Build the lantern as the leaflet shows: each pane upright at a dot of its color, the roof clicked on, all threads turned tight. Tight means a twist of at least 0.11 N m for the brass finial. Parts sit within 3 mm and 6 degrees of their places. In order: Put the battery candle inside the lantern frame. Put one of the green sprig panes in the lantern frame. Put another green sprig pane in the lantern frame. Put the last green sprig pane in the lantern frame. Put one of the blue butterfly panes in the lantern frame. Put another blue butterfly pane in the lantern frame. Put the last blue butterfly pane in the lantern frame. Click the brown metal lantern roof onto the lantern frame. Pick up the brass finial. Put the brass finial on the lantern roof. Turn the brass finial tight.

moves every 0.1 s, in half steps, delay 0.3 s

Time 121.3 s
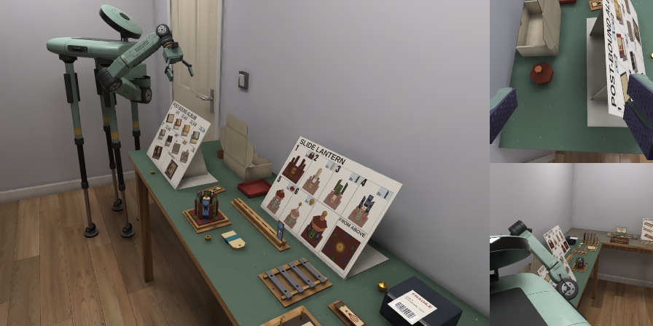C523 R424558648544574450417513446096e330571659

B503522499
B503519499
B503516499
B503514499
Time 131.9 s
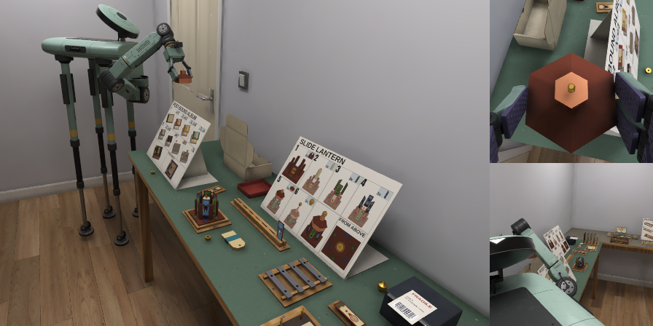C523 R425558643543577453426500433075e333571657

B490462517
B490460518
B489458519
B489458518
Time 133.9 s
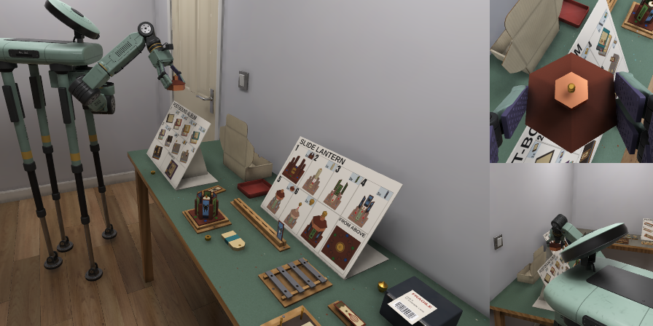C523 R426558595555577467448500415075e334571584

B488454520
B489454521
B489455520
B489456519
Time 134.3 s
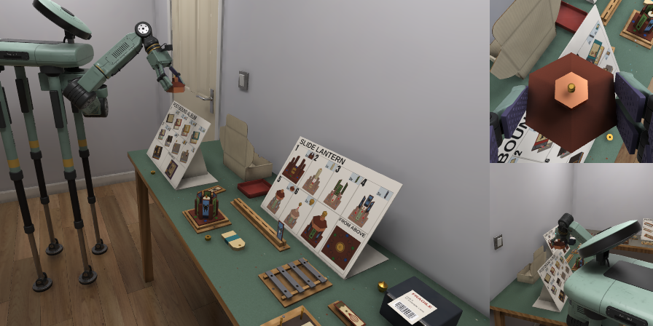C523 R428558585557577470453500412075e336571569

B489457519
B489458519
B489459518
B490460517
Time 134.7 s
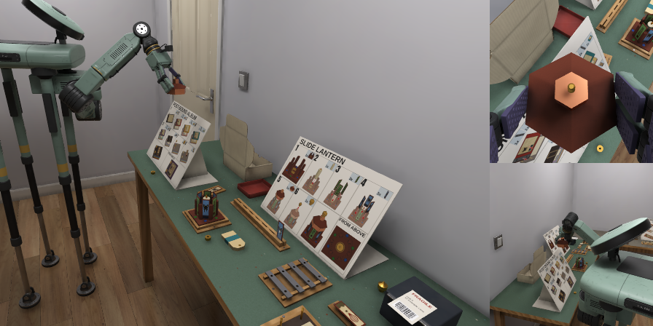C523 R430558576558577473458500409075e340571554

B490462517
B491463517
B491466515
B492468514
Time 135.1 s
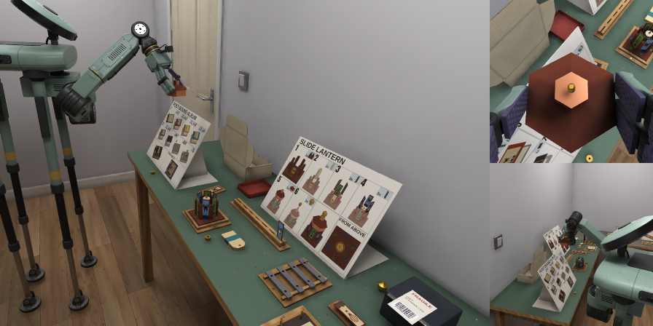C523 R433558567560577476463500407075e344571541

B491469514
B492470513
B493472512
B494474512
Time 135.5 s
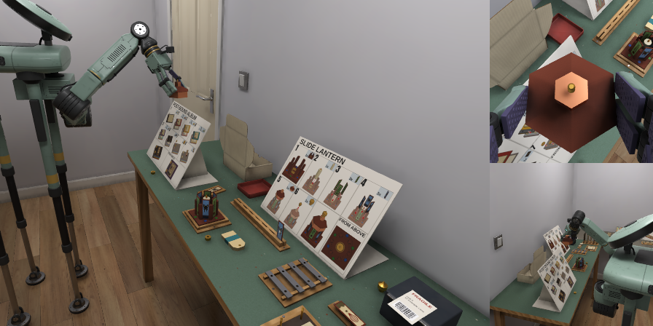C523 R436558561561577479467500406075e348571530

B494477511
B494479509
B494481508
B495482508
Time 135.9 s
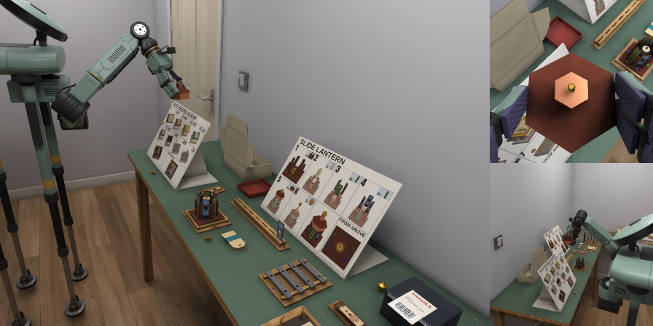C523 R438558555561577481470500404075e352571521

B496484507
B497487506
B497489504
B498492504
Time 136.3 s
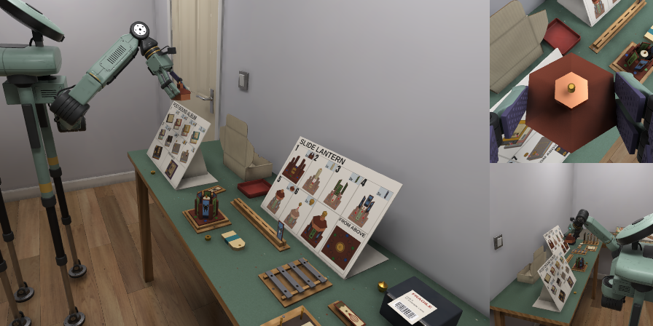C523 R439558551562577483473500404075e354571515

B498494503
B499496502
hold
hold
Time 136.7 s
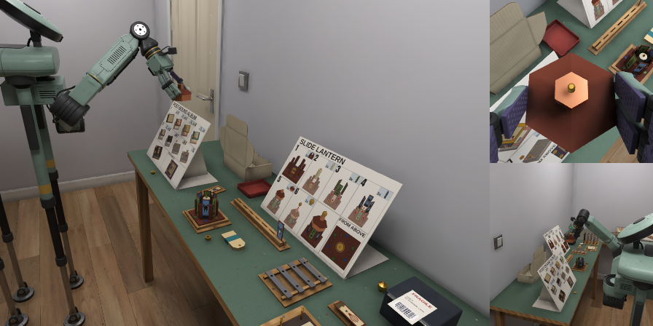C523 R441558549562577484474500403075e356571511

B500498500
B500496500
B500493500
B501491500
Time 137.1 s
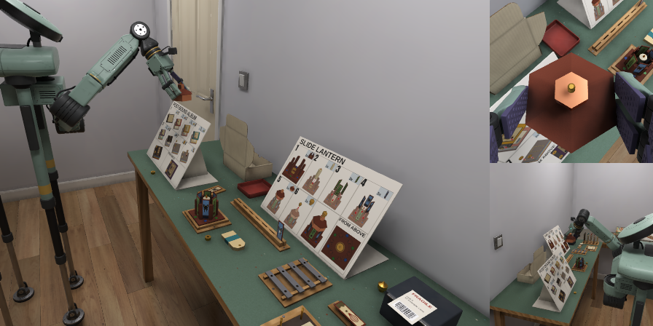C523 R441558549562577484474500403075e356571511

B501490500
B501488500
B501486500
B501485500
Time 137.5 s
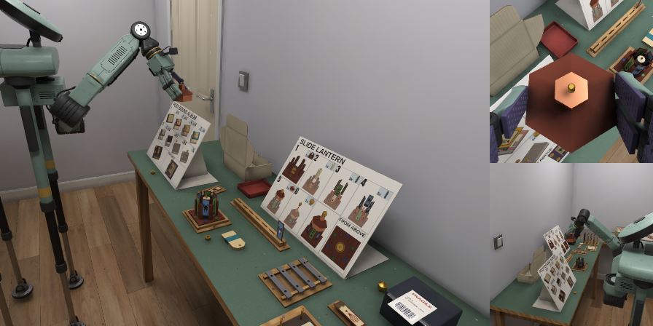C523 R442558547562577484474500403075e357571508

B501483500
B502482500
B502479500
B502478500
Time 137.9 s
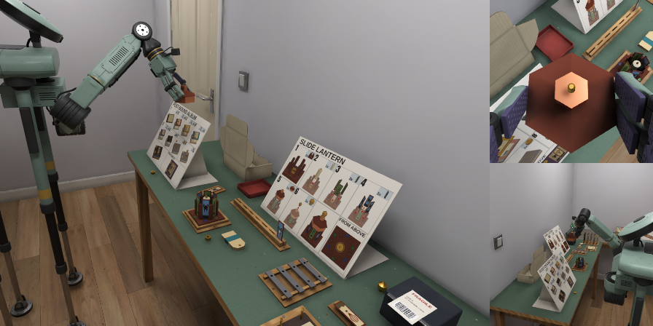C523 R445558542562577484474500403075e360571504

B502476500
B502474500
B502473500
B502471500
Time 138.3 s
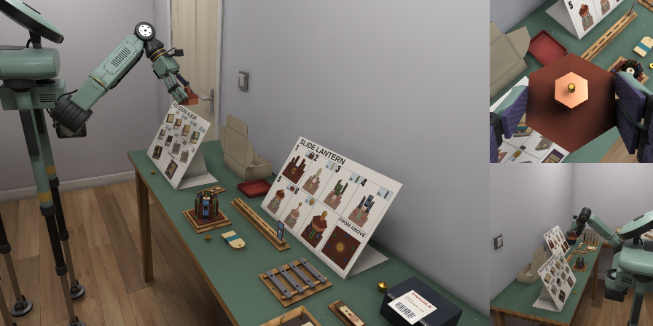C523 R450558534562577484474500403075e365571497

B502471499
B502469500
B503467500
B503465500
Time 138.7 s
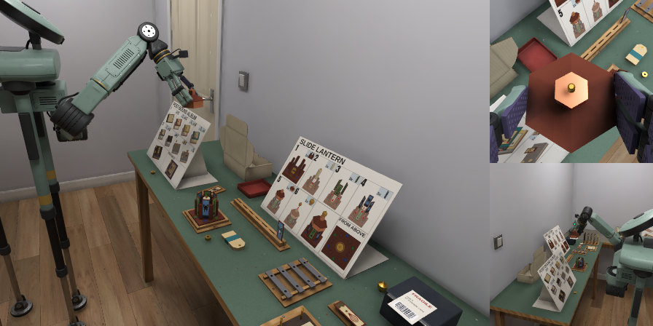C523 R456558524562577484474500403075e370571487

B503464500
B503463500
B503462500
B503461500
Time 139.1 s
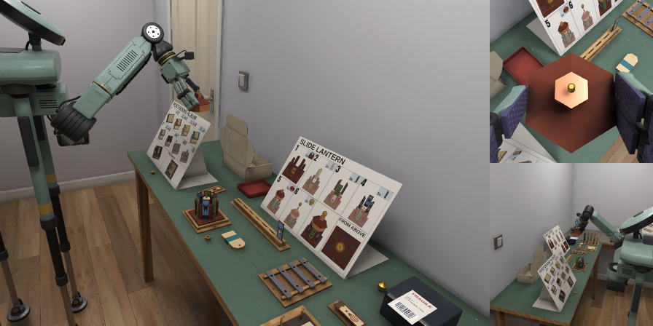C523 R463558512562577484474500403075e377571475

B503460500
B503459500
B503457500
B503457500
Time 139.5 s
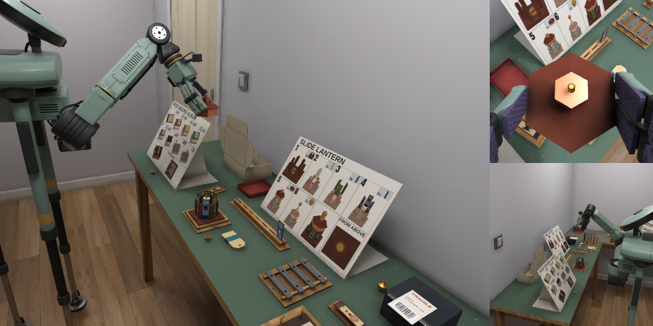C523 R471558498562577484474500403075e386571462

B504456499
B504455500
B503455500
B503453500
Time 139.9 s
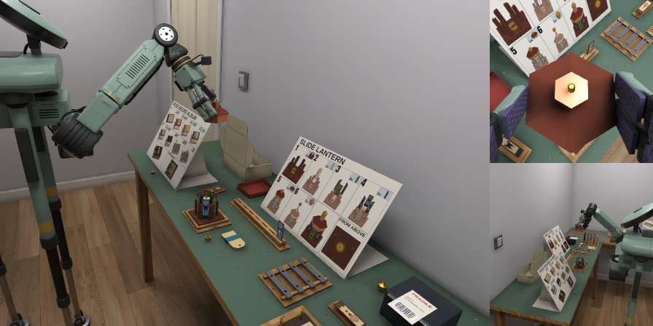C523 R480558483562577484474500403075e394571447

B504453500
B504453500
B504452500
B504453500
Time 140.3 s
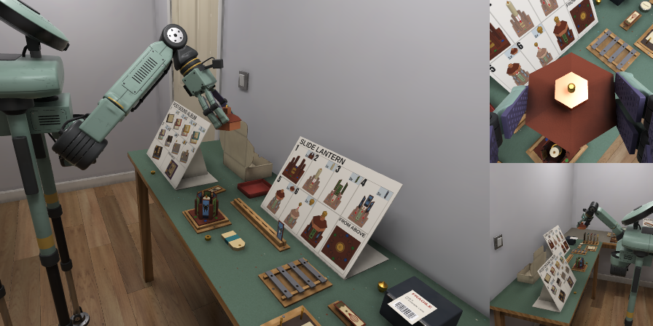C523 R490558466562577484474500403075e404571430

B504452500
B503452500
B503451499
B504452499
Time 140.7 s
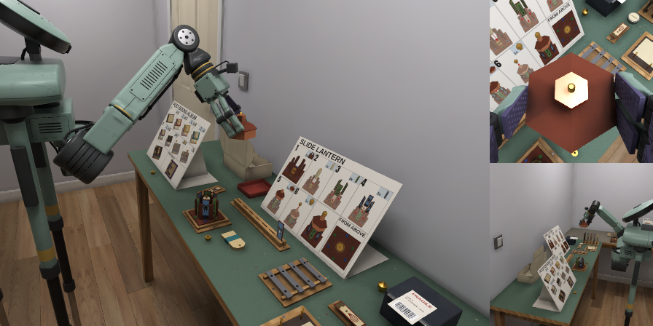C523 R500558449562577484474500403075e415571413

B504451500
B504451500
B504452500
B504451500
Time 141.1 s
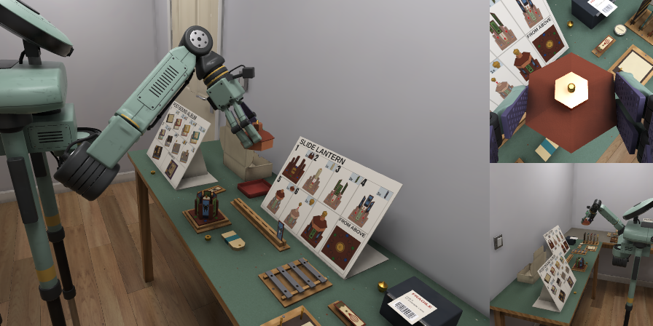C523 R511558432562577484474500403075e425571395

B504451500
B504451500
B504452500
B503452500
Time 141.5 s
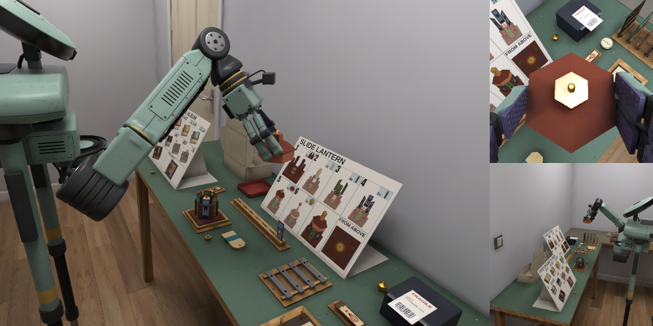C523 R521558414562577483474500403075e435571378

B503453500
B504454500
B504455500
B504456500
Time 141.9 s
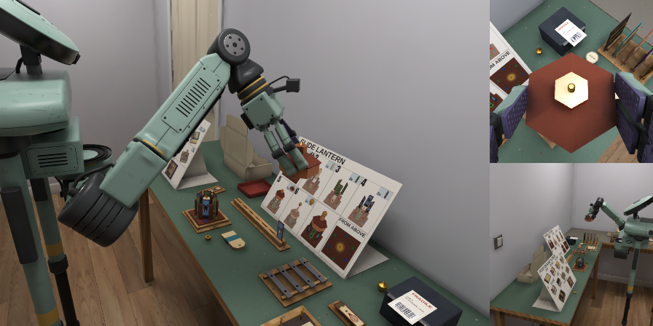C523 R531558397562577483474500403075e446571361

B503456500
B503456500
B503457500
B503459499
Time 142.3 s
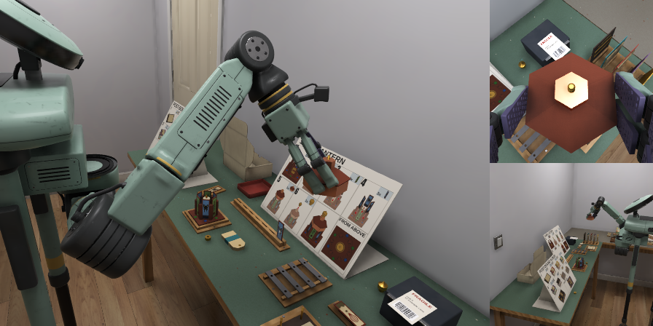C523 R541558381562577483474500403075e455571344

B503460500
B503461500
B503461500
B503463500
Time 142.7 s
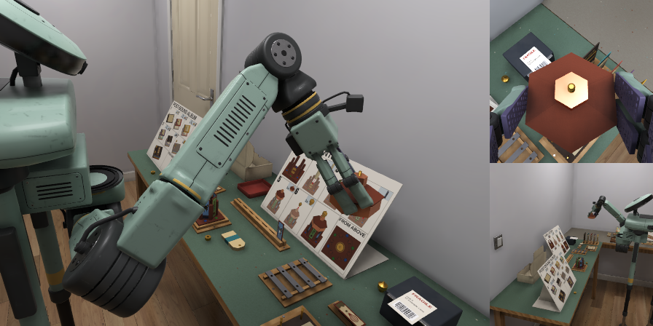C523 R550558365562577483474500404075e464571329

B503464500
B503466500
B503466500
B503468500
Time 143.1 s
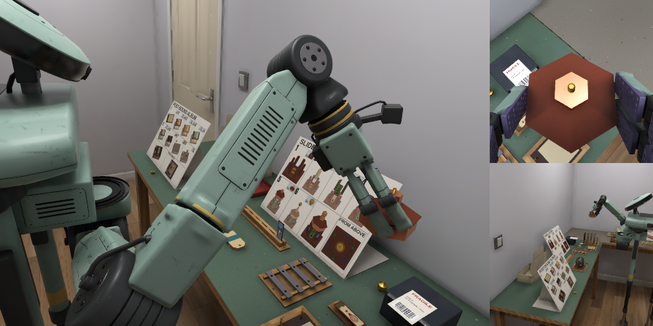C523 R558558352562577484474500403075e473571315

B502470500
B502472500
B502473500
B502474499
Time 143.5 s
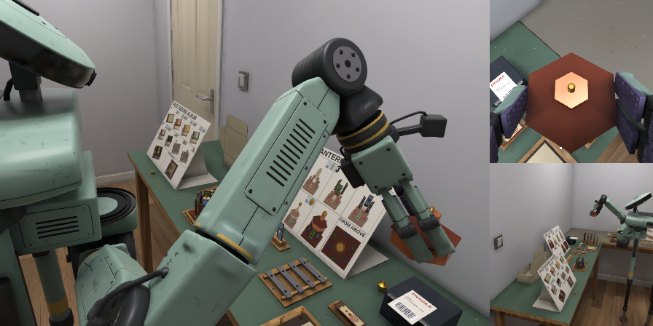C523 R565558340562577484474500404075e480571303

B502476500
B502478500
B502479500
B501481500
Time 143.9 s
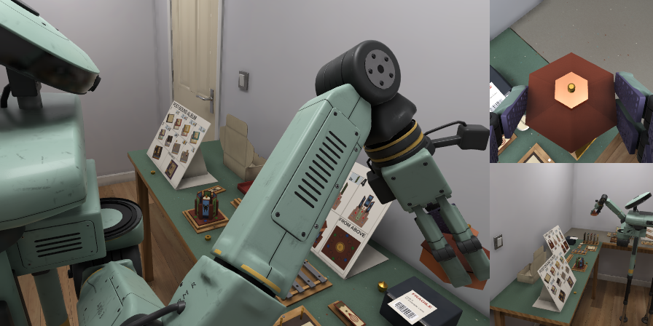C523 R571558330562577483474500404075e486571293

B501483500
B501484500
B501486500
B501488500
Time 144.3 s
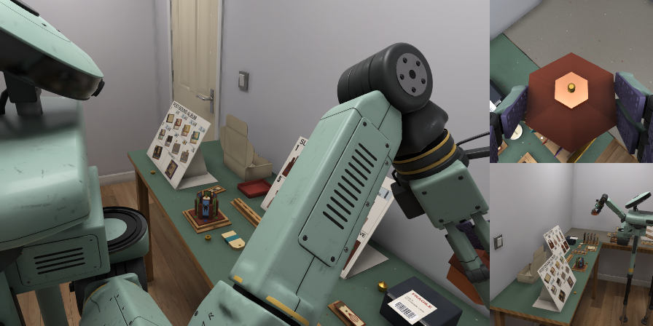C523 R575558323562577483474500404075e490571286

B501491500
B501492500
B500494500
B500495500
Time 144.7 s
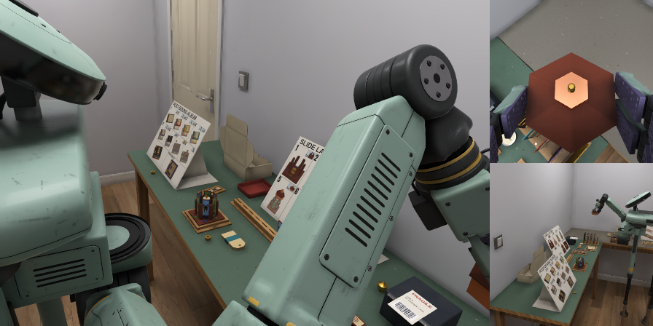C523 R578558318562577483474500404075e493571280

hold
hold
hold
hold
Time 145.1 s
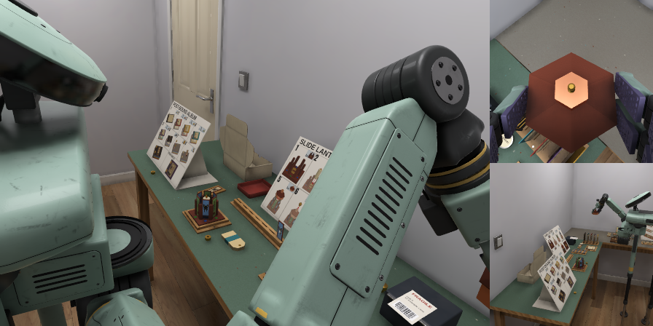C523 R579558316562577483474500404075e495571278

hold
R496504519500496500500e490490499
R490510541500492500500e486480501
R481516570500486502500e496486504
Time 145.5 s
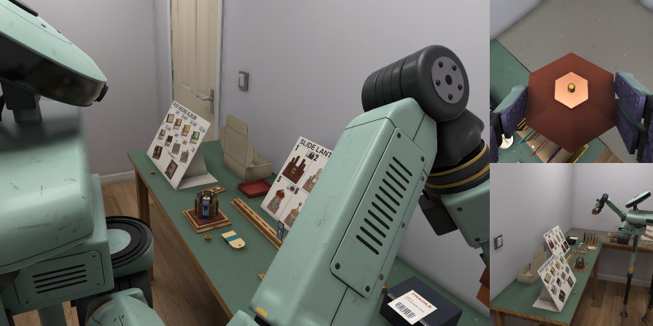C523 R579558316562577483474500404075e495571278

R477522591500482502500
R476526601500480502500
R474526603500478502500
R472526603502478502500
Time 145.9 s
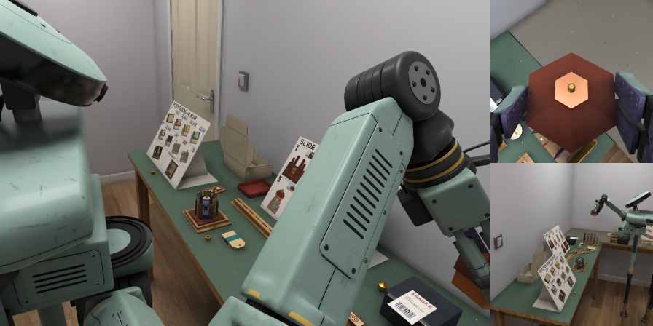C523 R577560327563577488481500402075e493569278

R471528606502478502500
R469528606500478502500
R466528602500478502500
R460528601502476502500
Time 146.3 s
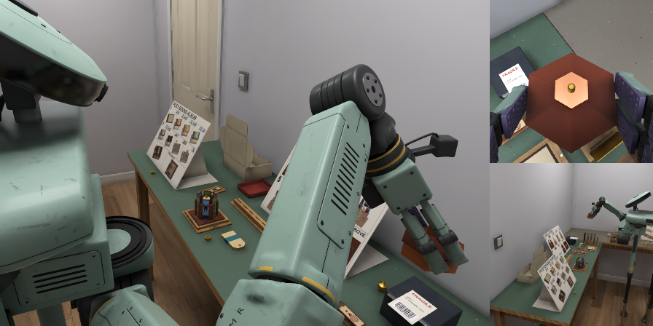C523 R571566348563577497496500400075e499569282

R458530599502476502500e537504530
R455530595500476502500e537502532
R451532595500476502500e538500536
R449532596500476500500
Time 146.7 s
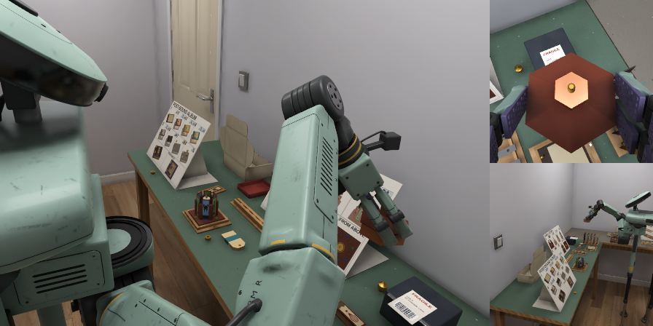C523 R563572370562578507512500401075e506568287

R449532592500476500500e538500542
R445534594500474502500e547508549
R445534590500474502500e545510552
R443534588500476502500
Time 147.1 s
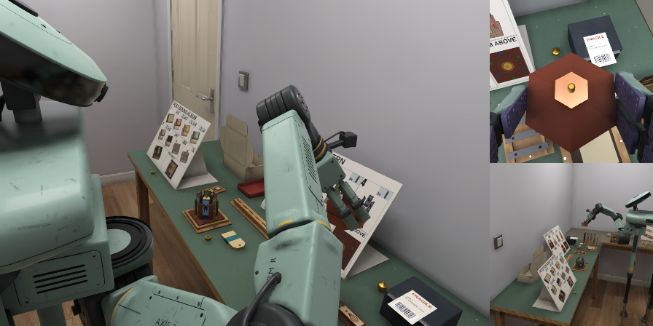C523 R553579390560578517528500404075e513567295

R442534586500476500500
R449530572500480500500
R458524559502482502500
R463520550502484502500
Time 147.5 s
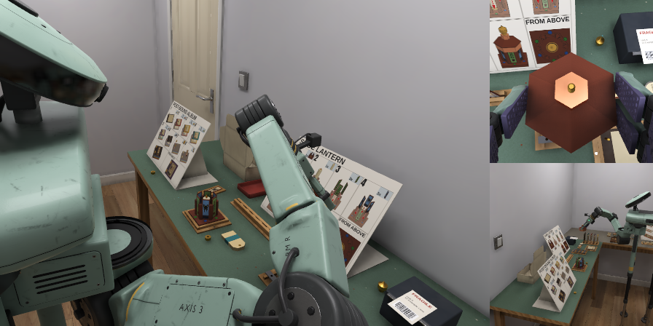C523 R541586408555579527544500410075e522567306

R463522550500484500500
R452528559500482500500e530510557
R437534573500478500500e536514573
R431536577500476500500e537522587
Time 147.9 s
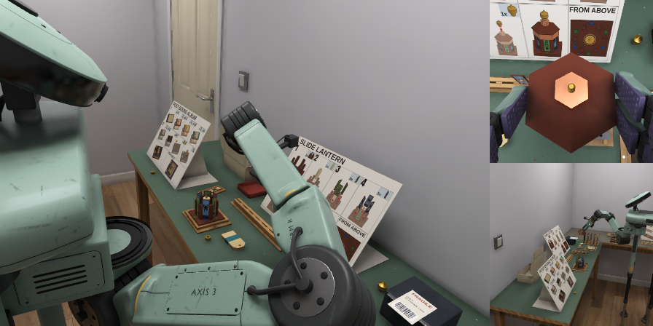C523 R533591421551579534555500417075e526566315

R428536578500476500500e536528595
R425536576500476502500e525518592
R423538572500476502500e513504585
R423536568500476500500e506498580
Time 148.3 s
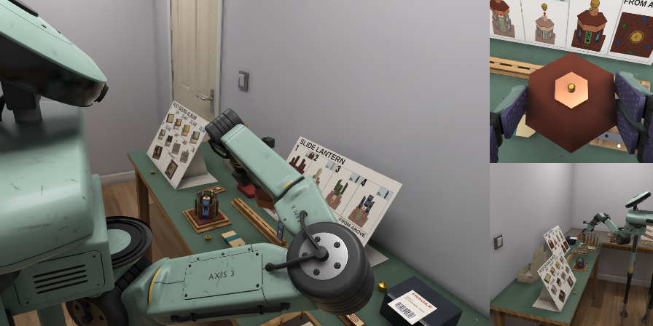C523 R520598436545579541568499426075e532568330

R421536568502476500500
R426534566502478500500e505522588
R432530559502480500500e505538590
R448524545502484502500e501530566
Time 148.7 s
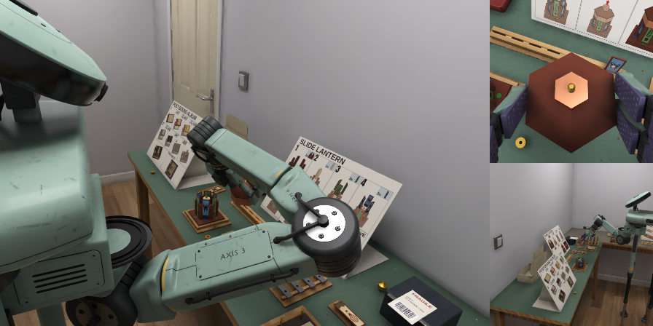C523 R503606451538579548579499439075e536570349

R465516530502490500500e498514540
R483506514e498504518
R494502503500498500500
hold
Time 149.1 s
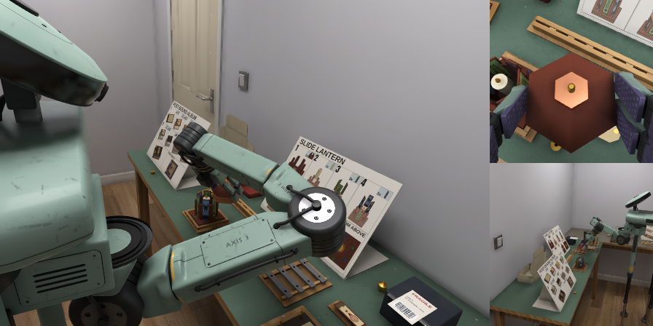C523 R491612462531579553586500450075e536574366

hold
R491502513
R481504526
R468508541
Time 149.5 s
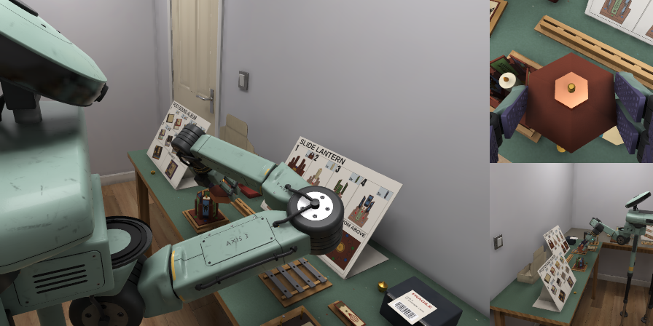C523 R489613463530579554587500451075e536575369

R461510550500498500500
R456512559
R458512559500498500500
R463514550502498500500
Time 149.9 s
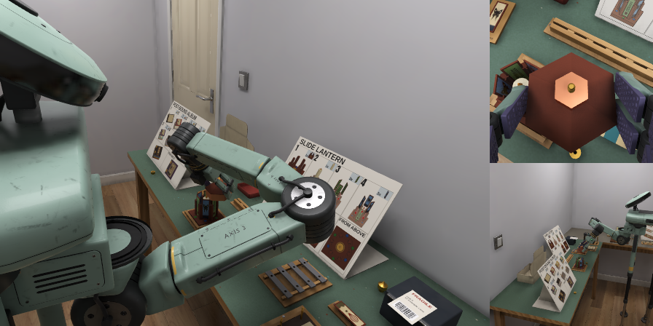C523 R484614469530579553587500451075e534574375

R472516539
R484520520
R493522509500498502500
R498516500
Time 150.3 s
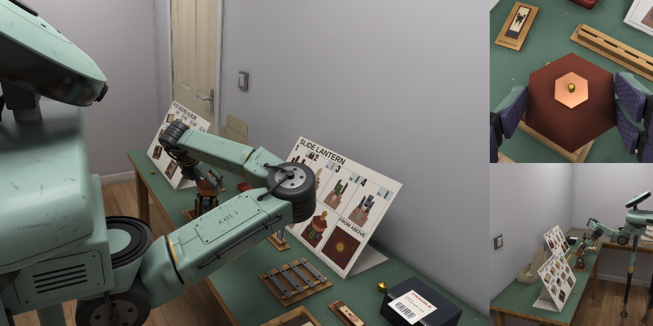C523 R476617480530579553588500452075e528573389

hold
hold
hold
hold
